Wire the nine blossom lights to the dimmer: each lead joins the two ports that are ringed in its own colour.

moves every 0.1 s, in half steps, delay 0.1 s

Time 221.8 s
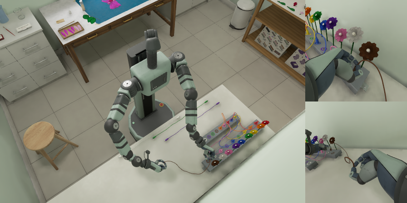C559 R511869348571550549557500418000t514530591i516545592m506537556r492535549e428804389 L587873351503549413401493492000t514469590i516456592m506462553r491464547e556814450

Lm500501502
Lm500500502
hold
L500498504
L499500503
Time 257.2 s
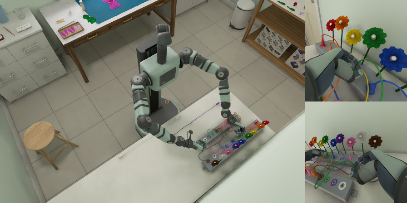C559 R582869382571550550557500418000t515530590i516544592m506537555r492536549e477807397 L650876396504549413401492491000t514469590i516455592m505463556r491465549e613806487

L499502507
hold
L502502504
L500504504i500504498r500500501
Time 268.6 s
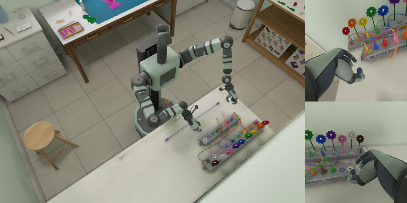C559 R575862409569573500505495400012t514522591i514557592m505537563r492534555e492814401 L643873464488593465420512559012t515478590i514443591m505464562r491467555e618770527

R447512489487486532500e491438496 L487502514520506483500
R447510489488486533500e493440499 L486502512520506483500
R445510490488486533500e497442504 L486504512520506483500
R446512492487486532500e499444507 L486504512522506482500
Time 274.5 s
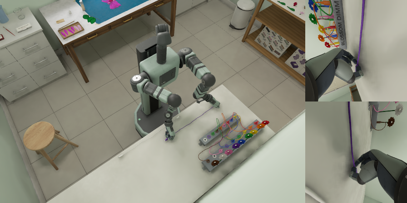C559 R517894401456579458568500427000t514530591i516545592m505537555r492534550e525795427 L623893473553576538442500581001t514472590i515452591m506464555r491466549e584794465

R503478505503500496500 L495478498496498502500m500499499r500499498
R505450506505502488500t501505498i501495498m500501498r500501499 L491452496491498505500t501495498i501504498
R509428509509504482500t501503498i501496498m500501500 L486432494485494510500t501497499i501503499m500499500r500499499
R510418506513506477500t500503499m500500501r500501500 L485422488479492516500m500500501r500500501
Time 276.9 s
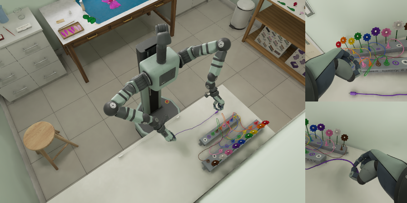C559 R528853389556582514538490408000t514530591i516544592m505537556r492535550e428785410 L609853438488585449411514543000t515466590i516457592m506464561r491466554e609760512

Lr500500498
Lm500500498
L499500503503502496500t500499499i500500499m500500499
L501504506510504493500t500505501i499493500m500500502r500500502
L504510507516508487500t500510501i499487500m500500504r500500503
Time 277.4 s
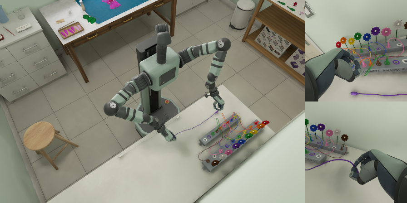C559 R528853389556582514538490408000t514530591i516544592m505537556r492535550e428785410 L609853439489586451412514544000t514467590i517457592m506464558r491466552e608760512

L505514509519512481500t500511501i498488500r500500503
L506516512523514479500
L505516513523514479500t500503499
L505518513525514478500
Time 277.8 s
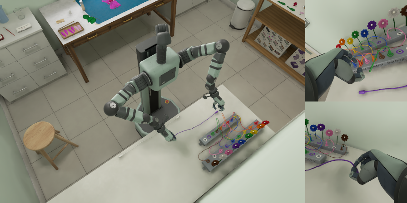C559 R528853389556582514538490408000t514530591i516544592m505537556r492535550e428784410 L611857441498594465418519555011t514478591i515444592m506464562r491466555e605758507

L506518511525514478500
L506518511525514478500
L505518513525514478500
L505518513523514479500
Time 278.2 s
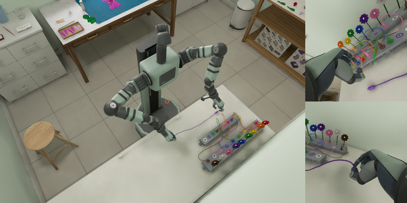C559 R528853389556582514538490408000t514530591i516544592m505537556r492535550e428784410 L613861444512598483428520567011t514478590i514444592m506464562r491466555e599758498

L506518512523514479500
R499498503 L506518512525514478500
L504520512525514478500
L504518512525512478500
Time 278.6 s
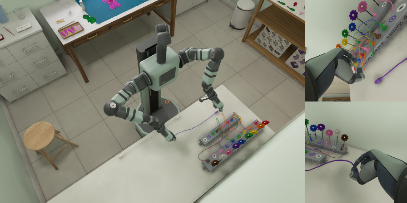C559 R528853389556582514538490408000t514530591i516544592m505537556r492535550e428785410 L614866446527596499439518578011t514478590i514444592m506464562r491466555e594759490

L505520513525512478500
L505520513523514479500
L505520513523514479500
L506520512525514478500
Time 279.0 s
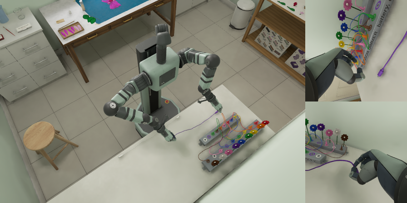C559 R528853389556582514538490408000t514530591i516544592m505537556r492535550e428785410 L616870449543589513450512586011t514478590i514444592m506464562r491466555e587763480

L506520512525514478500
L505524513521512480500
L504530512519510484500
L502540508514508488500
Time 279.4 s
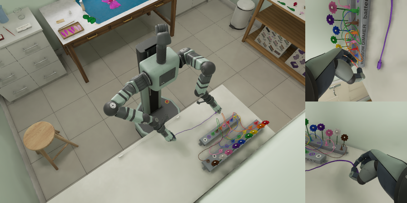C559 R528853389556582514538490408000t514530591i516544592m505537556r492535550e428785410 L617875452558578523460503592011t514478590i514444592m506464562r491466555e580770471

L501548506507506492500e500558473
L501546506e517554485
L500536504500500500500e527542495
L501522502e523526501
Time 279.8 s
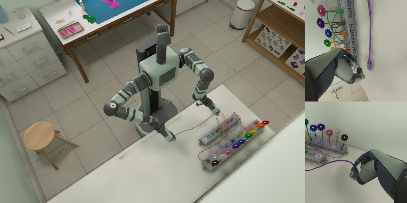C559 R528853389556582514538490408000t514530591i516544592m505537556r492535550e428785410 L618885452563574525463500593011t514478590i514444592m506464562r491466555e580782466

hold
hold
hold
hold
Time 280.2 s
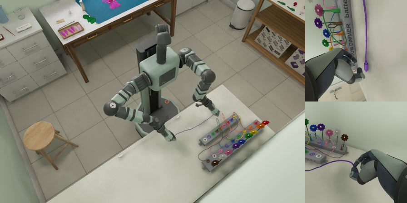C559 R528853389556582514538490408000t514530591i516544592m505537556r492535550e428785410 L618887452563574525463500593011t514478590i514444592m506464562r491466555e582785466

L497510504499500503500
L496522505498500505500
L497526504
L499522503499500503500
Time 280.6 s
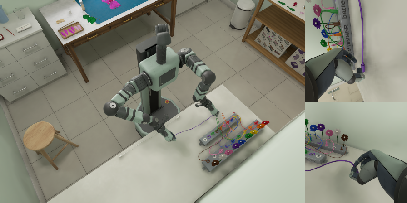C559 R528853389556582514538490408000t514530591i516544592m505537556r492535550e428785410 L617890453561575525463500593011t514478590i514444592m506464562r491466555e583787466

L499518503
L500514504498500501500
hold
Li500499500
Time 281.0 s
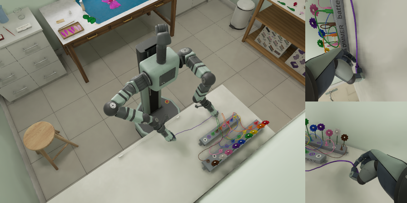C559 R528853389556582514538490408000t514530591i516544592m505537556r492535550e428785410 L617893453560576524463500593011t514478590i514444591m506464562r491466555e584791465

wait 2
Lt500497501i500503501
Lt500496501i500504501
Li500504500
L499502503t501497500i501505500
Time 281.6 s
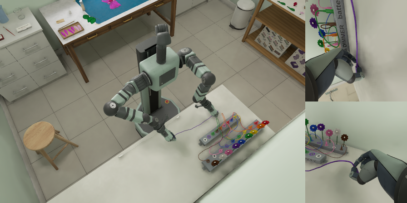C559 R528853389556582514538490408000t514530591i516544592m505537556r492535550e428785410 L617893453560576524463500593007t514475591i515446592m506464562r491466555e584791465

Li501505500
Li501505500
Lt500498500i500505500
Lt500498500i500505500
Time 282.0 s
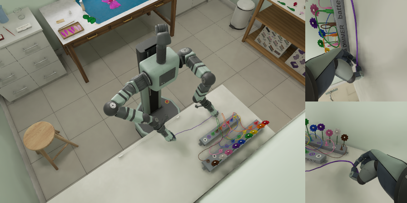C559 R528853389556582514538490408000t514530591i516544592m505537556r492535550e428785410 L617893453560576524463500593002t514472591i515451591m506464562r491466555e584791465

Lt500497500i500505500
Lt500496500
Lt500496500i500504500
Lt500499499i500501499
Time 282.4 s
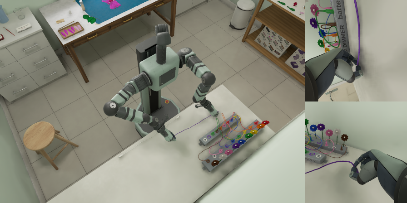C559 R528853389556582514538490408000t514530591i516544592m505537556r492535550e428785410 L617893452560576524463500593000t514470591i516455592m506464562r491466555e584791465

Lt501496497i501505497m500500498r500500499
Lt501493496i501507496m500500497r500500497
hold
Lm500500497r500500498
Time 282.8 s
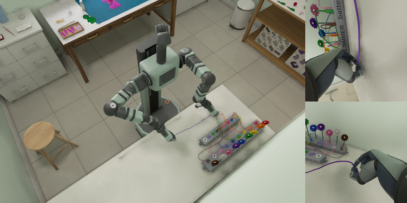C559 R528853389556582514538490408000t514530591i516544592m505537556r492535550e428785410 L617893452560576524463500593000t514470590i516455591m506464560r491466553e584791465

Lr500500498
Lm500500497r500500498
hold
Lm500500497r500499498
L499498503
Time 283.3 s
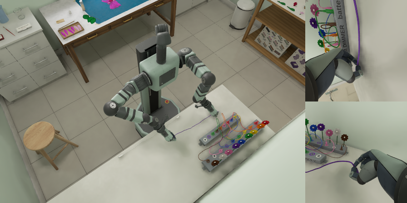C559 R528853389556582514538490408000t514530591i516544592m505537556r492535550e428785410 L617893452560576524463500593000t514470591i516455591m506464556r491466550e584791465

L496488502
R503498505 L496468500496498502500t501494497i501506497m500499498r500499498
R506498508501500497500 L495442498494496505500t501496498i501504498
R509498509503500496500 L494420497491496509500t501497498m500499500
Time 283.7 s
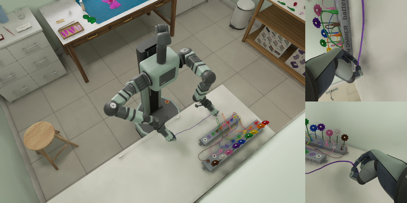C559 R528853389556582514538490408000t514530591i516544592m505537556r492535550e428784410 L616889452559577523462501593000t514470591i516455592m506463554r491465548e583787466

R512498510503502496500 L490406494488494511500m500500502r500500501
R512500510502502495500 L490406494484492513500
R509500509503502494500 L492416493483492515500i500503499r500501502e520418569
R506500503503502494500 L492436488481490516500e527440565
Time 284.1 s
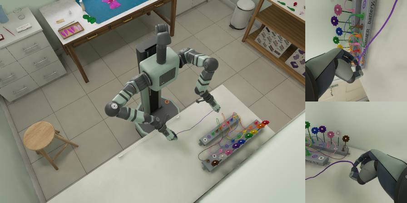C559 R531854390559579515537491407000t514530591i516544592m505537556r492535550e430784408 L614869450551584518458507590000t514471590i516455592m506463555r491464549e584767476

R504500500503502492500 L495458487479490520500e526466554
R501502497504502491500 L496474484477488521500e528480546
R498502496504502491500 L496482484475488522500e531490538
R498502496504502491500 L496486484474488523500e532496535
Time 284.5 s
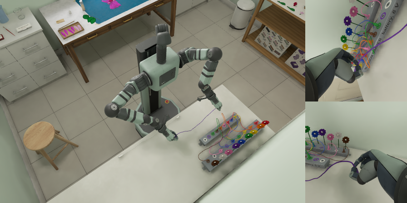C559 R531854390564575517535492407000t514530591i516544592m505537556r492535550e429787408 L612861446536593507449514585000t514470590i516455592m506463555r491465550e590757489

R498500496504502491500 L497486486475488522500e532500535
R498502496505500493500 L495486487475488522500e531504534
R499502494505500493500 L497486486474486523500e530504532
R499502494504502491500 L496486484475486522500e529508530
